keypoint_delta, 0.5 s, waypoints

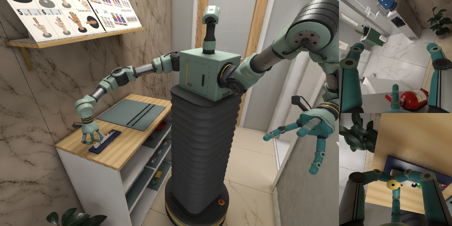R -458 673 807, 0 100 0, 54 0 84, 20, tips 0 -20 132, 12 1 130, -17 12 132. L 351 340 380, -78 41 -47, -37 30 88, 142, tips 0 82 147, 71 -41 147, -71 -41 147. Base. Camera 732, -1 51 86, 100 1 0

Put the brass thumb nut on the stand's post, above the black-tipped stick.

R507500500497501537502501462t500506497i490497494m510490492 L501500499499501501499501501 B500500500
